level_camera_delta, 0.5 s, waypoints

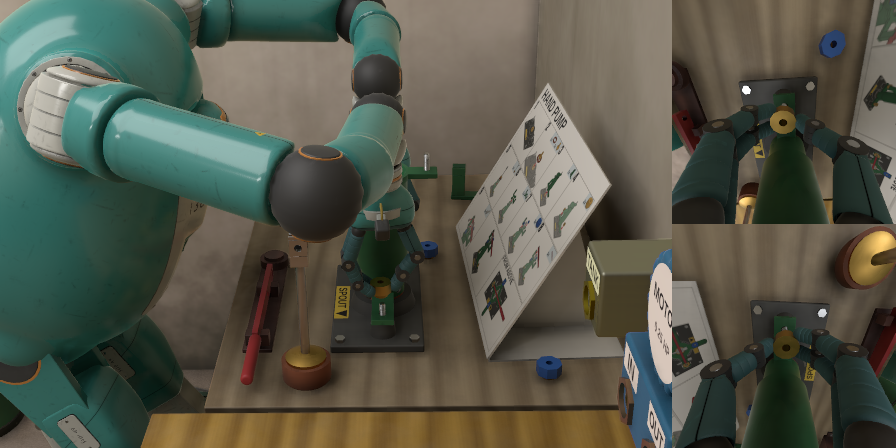R 35 664 1178, 0 100 1, -100 0 -5, 19, tips 0 -18 145, 12 18 146, -12 18 146. L 42 663 1349, 1 100 1, 99 -1 -15, 19, tips 0 19 145, 12 -16 146, -12 -17 146. Base. Camera 757, -2 44 90, 100 4 0

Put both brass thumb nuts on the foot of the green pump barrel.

R500516500500500500485t500519491i500484494m500484494 L500518500500500500485t500479491i500515495m500518493 B500500500
